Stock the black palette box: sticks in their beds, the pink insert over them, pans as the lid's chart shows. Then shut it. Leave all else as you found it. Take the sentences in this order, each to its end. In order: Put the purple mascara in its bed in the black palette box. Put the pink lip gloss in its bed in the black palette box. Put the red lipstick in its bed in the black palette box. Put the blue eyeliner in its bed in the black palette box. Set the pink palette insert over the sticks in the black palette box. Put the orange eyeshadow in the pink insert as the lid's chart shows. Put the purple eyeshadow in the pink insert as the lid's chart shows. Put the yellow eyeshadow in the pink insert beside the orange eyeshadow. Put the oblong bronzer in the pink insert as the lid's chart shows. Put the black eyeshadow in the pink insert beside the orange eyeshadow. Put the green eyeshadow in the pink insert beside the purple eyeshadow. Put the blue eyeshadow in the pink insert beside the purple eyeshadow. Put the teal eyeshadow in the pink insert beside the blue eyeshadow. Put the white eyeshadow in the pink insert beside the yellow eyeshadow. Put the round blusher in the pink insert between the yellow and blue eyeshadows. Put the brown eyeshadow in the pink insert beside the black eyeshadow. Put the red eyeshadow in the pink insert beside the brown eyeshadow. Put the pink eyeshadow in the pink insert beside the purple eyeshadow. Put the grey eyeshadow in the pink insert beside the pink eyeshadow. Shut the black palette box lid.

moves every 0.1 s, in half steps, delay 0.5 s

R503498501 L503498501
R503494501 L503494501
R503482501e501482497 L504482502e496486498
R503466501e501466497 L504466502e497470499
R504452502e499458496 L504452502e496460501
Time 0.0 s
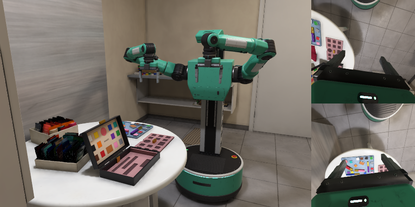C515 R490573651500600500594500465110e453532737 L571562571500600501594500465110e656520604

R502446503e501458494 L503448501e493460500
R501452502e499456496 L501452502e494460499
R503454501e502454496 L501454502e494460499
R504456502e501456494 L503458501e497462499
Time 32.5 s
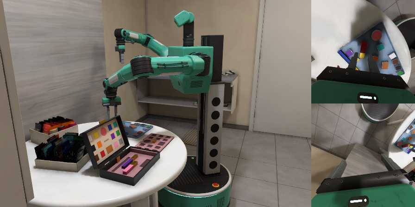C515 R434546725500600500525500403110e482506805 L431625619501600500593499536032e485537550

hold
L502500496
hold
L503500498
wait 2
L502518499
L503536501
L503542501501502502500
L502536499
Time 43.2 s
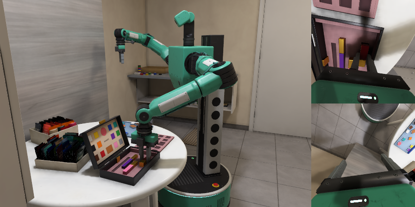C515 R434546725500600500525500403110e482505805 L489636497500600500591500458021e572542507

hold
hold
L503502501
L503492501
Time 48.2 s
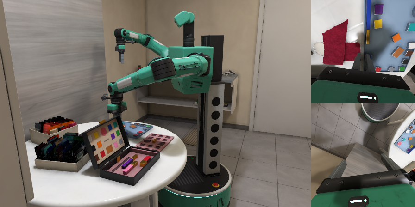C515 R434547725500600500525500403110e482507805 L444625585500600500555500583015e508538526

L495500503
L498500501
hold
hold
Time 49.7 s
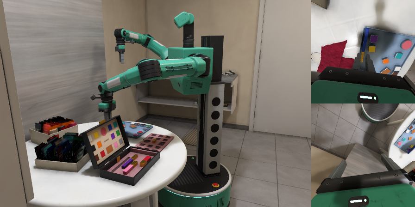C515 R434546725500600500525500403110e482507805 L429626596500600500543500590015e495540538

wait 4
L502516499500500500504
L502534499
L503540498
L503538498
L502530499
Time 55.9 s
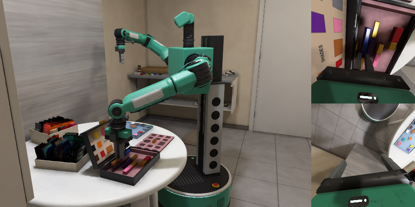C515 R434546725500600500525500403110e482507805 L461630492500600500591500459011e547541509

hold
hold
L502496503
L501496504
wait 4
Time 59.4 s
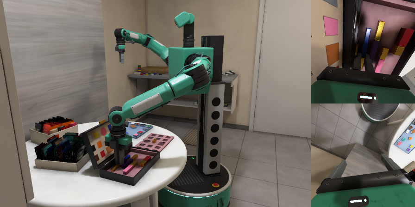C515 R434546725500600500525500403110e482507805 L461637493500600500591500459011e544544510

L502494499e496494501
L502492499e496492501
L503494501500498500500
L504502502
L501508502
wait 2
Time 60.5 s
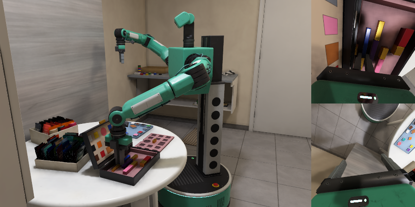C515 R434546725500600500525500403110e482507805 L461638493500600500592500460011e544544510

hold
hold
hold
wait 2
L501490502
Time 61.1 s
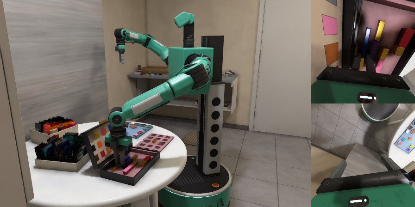C515 R434546725500600500525500403110e482507805 L461638493500600500592500460016e544544510

L501478502
L502466503
L507460510
L523464530
L542472554500500500510
L556478575
L564484590
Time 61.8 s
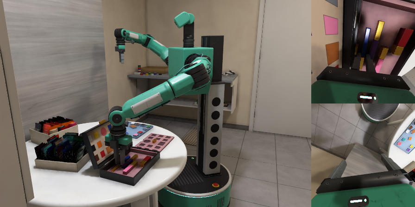C515 R434546725500600500525500403110e482507805 L461636493501600500592500460016e545543510

L564492597
L561498596500502500500
L561500596
L560502599
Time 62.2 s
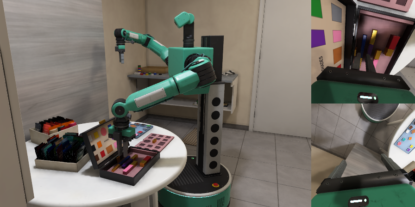C515 R434546725500600500525500403110e482507805 L466629499500600500592500460019e552541508

L560506599
L559508598e514500500
L551508586
L541508571
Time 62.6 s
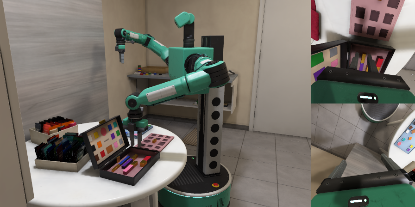C515 R434546725500600500525500403110e482507805 L479627519500600499591500460026e566542507

L529506550
L519502531
L510502518
L507502510
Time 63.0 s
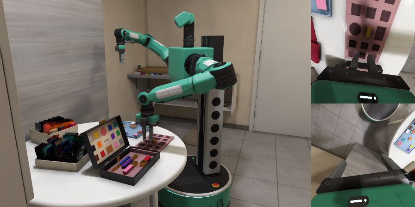C515 R434546725500600500525500403110e482506805 L492628541500600499591500459026e573543507

hold
hold
hold
hold
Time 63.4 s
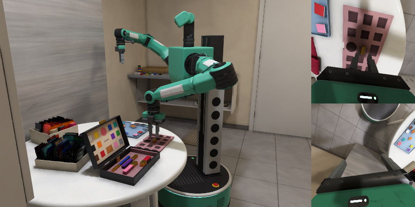C515 R434546725500600500525500403110e482506805 L498630552500600499591500459026e573543507

L501498502
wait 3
L501516502
L499534503
L499536503
L501528502
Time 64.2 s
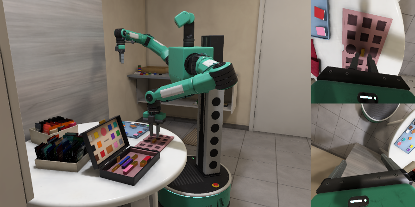C515 R434546725500600500525500403110e482506805 L499630553500600500591500459026e572543507

L503516501
L500506500
hold
hold
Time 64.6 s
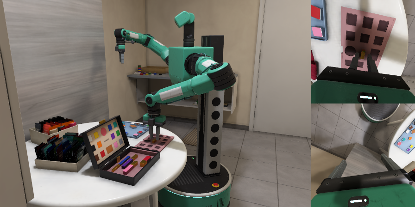C515 R434546725500600500525500403110e482506805 L498635554500600500591500459026e571544507

L501498502500500500474
hold
L503498501
hold
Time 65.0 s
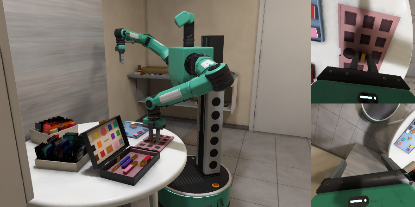C515 R434546725500600500525500403110e482506805 L498638554500600500591500459026e569545507

hold
hold
L501490502
L502480499
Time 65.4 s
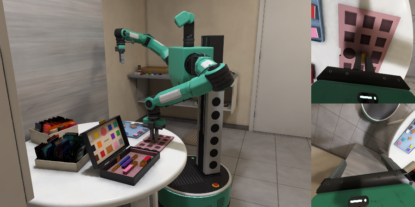C515 R434546725500600500525500403110e482506805 L498638554500600500591500459011e568545507

L502470492
L503464479
L505458451
L504456425
L501458405
L489460389
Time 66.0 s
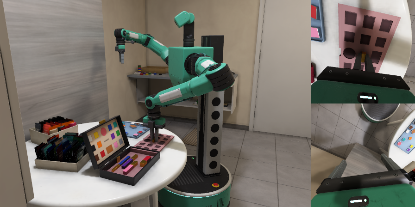C515 R434546725500600500525500403110e482506805 L498637554500600500591500459011e569544507

L479470388
L468478393
L456490400
L443498403
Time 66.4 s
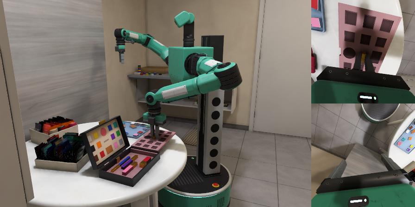C515 R434546725500600500525500403110e482506805 L499629545501600502591500458012e579544508

Re501500497 L436506410e429486492
L434510414
L440506427
L454508447
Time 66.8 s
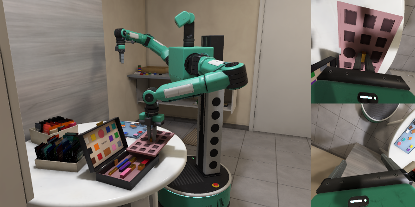C515 R434546725500600500525500403110e482506805 L495622521500600501591500459011e584543509

L475512471
L493516493
L501514502
L499506503
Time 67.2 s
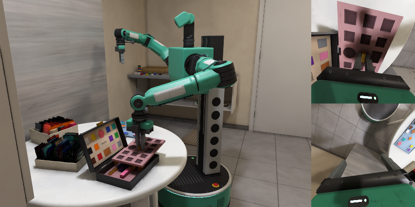C515 R434547725500600500525500403110e482506804 L482624500500600501591500459011e570541507

hold
L502500503
hold
hold
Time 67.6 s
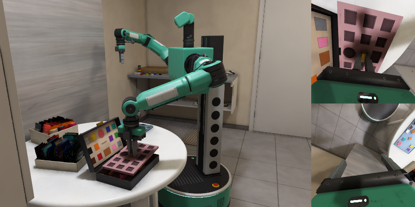C515 R434546725500600500525500403110e483506805 L476627492500600500591500460011e562541507

hold
hold
hold
hold
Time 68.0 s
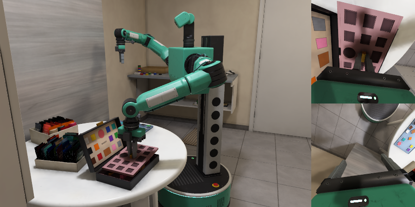C515 R434546725500600500525500403110e483506805 L475629492500600500592500460011e562541507

L498496487502502499500
L494496470502504499500
L493498468
L496500476499502498500
L500498486
L501498494
L501498497
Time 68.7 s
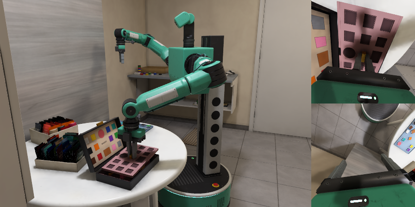C515 R434546725500600500525500403110e482506805 L475629490500600500591500458011e561541507

hold
hold
hold
hold
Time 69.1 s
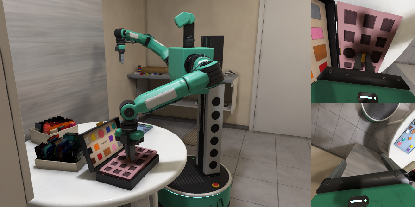C515 R434546725500600500525500403110e482506805 L474629486500600500590500457011e559542508

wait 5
L501498502495500503500
L501500502491500504500
L499502503492500503500
L499502503497500502500
L501504502
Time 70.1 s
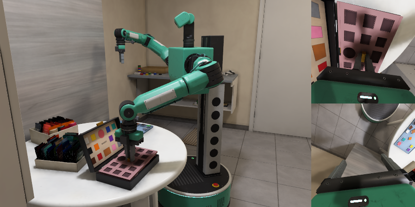C515 R434546725500600500525500403110e483506805 L474629485501600500590499457011e558542508

L501504502
L501504502
hold
hold
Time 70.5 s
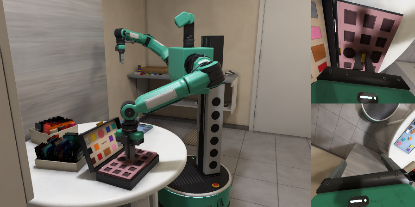C515 R434546725500600500525500403110e483506805 L474630485499600495590499457011e559542507

hold
hold
hold
hold
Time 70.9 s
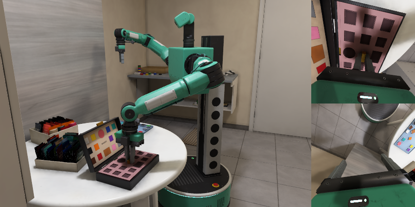C515 R434546725500600500525500403110e483506805 L474631485498600495590499457011e559542508

L501500502500500500510
L501500502500500500508
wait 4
L503488501
L501480502
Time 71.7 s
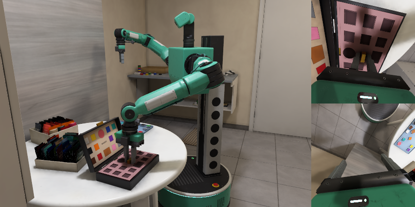C515 R434546725500600500525500403110e482506805 L474632485498600495590499457019e559542508

L503472508
L507468517e510488500
L514472541500498500500
L520480569500496500516
L522488592500494500500
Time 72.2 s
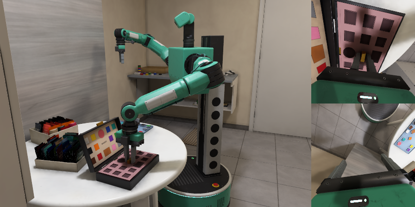C515 R434546725500600500525500403110e483506805 L474630485498600495590499457019e559542507

L521494602502492499500
L517498607502488499500
L514500609503484501500
L509500610503484501500e484494501
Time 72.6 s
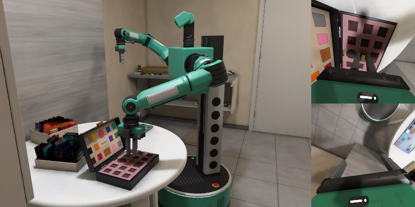C515 R434546725500600500525500403110e483506805 L475625492498600495591499458021e563540507

L506500608502484499500e471492500
L500500609502484499500e460492501
L496504612503484501500e445494504
L491502608503484501500e434490506
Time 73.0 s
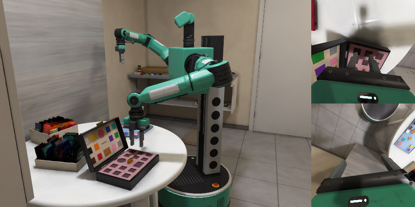C515 R434546725500600500525500403110e482506805 L479624514499600495594499465035e568541507

Re497502499 L487502608504484499500
L481504607504484499500
L477504605503484501500e408498522
L473502606503484501500e402488526
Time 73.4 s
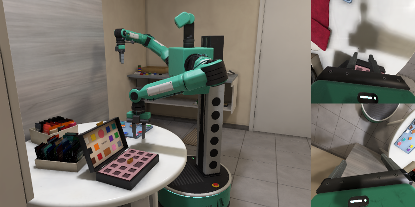C515 R434546725500600500525500403110e482506804 L479625537500600496597499477035e563540507

L469502604503484501500
L465504604503484501500
L459506600503482501500
L456506598503482501500
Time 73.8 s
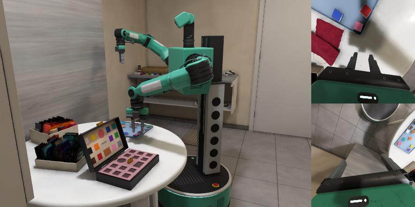C515 R434546725500600500525500403110e482507805 L476626561500600497599499489035e548539509

L453506595501484502500e402508562
L451506594501488502500e405502567
L447506589503490501500
L453506576
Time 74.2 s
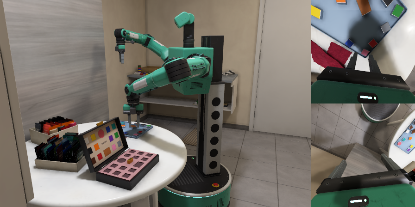C515 R434546725500600500525500403110e482507805 L468627583501600499600499501035e526538516

L462508558501498502500
L474504537
L486504522
L492502510
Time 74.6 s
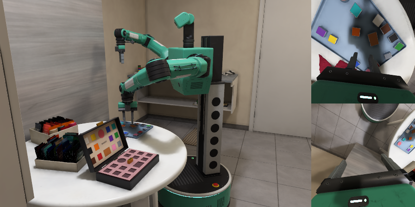C515 R434546725500600500525500403110e482507805 L457628604501600499599499512035e504539529

L498502504
L500500500
hold
hold
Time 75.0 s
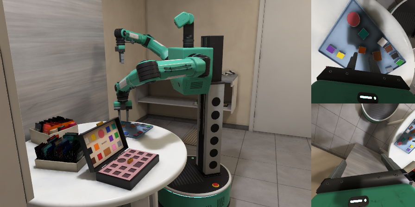C515 R434547725500600500525500403110e482507805 L449630615500600500599500514035e493542540

hold
hold
L502500499
hold
L502500496
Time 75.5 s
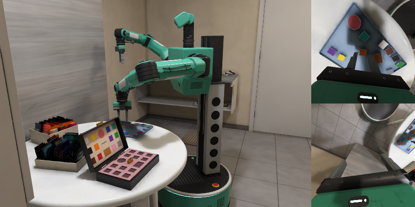C515 R434546725500600500525500403110e482507805 L448631617500600500599500514035e491543541

L502500496
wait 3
Re497490499 L503516498
L503534498
L502536499
L502528499
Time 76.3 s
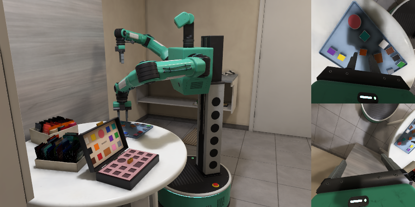C515 R434546725500600500525500403110e482507805 L448631616500600500599500514035e492543541

L502516499
hold
L502500499
L502498499500500500496
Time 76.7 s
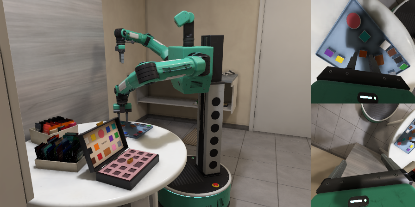C515 R434547725500600500525500403110e482505805 L448636616500600500599500514035e491544542

hold
hold
L502498499500500500496
hold
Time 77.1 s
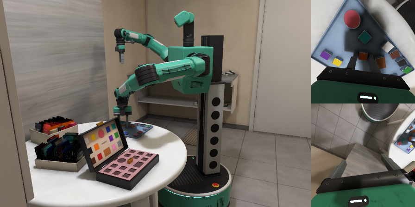C515 R434547725500600500525500403110e482506805 L448639616500600500599500514035e491547542

L503498501500500500496
hold
L502498499501500502496
hold
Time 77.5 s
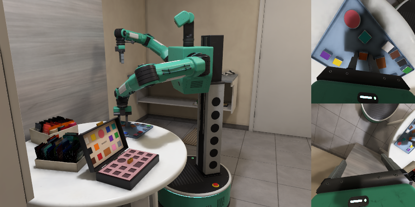C515 R434547725500600500525500403110e482506805 L448639616500600500599500514027e491547542

L502500499500500500496
hold
hold
L502490499
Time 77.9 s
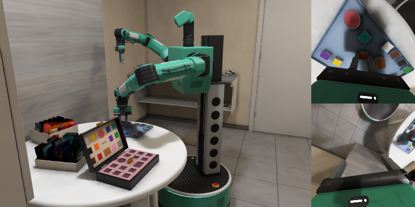C515 R434547725500600500525500403110e482506805 L448639616500600500599500514025e491547542

L502480499
L505472494
L513470484
L527470462
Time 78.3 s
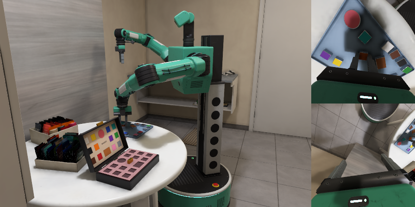C515 R434546725500600500525500403110e482506805 L448639616500600500599500514025e491547542

L542470437500502500500
L551472419500504500500e571476434
L555472410500508500500e580476436
L552472406499512498500e590478434
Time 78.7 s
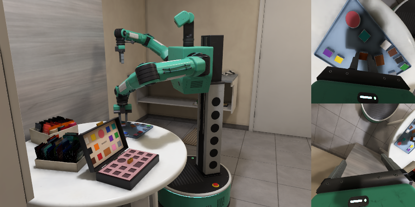C515 R434547725500600500525500403110e482506805 L449635615500600500599500514025e492545541

L548474404499514498500e593484441
L544476402500514500500e599488447
L541476400500514500500e603490452
L538478396499516498500
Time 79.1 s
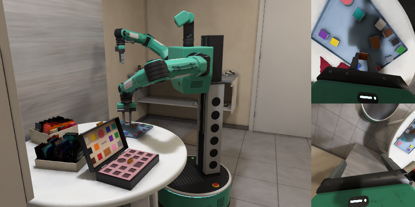C515 R434546725500600500525500403110e482506805 L458629601500600500599500512025e503540530

L534480394499516498500
L530484395499514498500
L523484395498514501500
L519486393498516501500
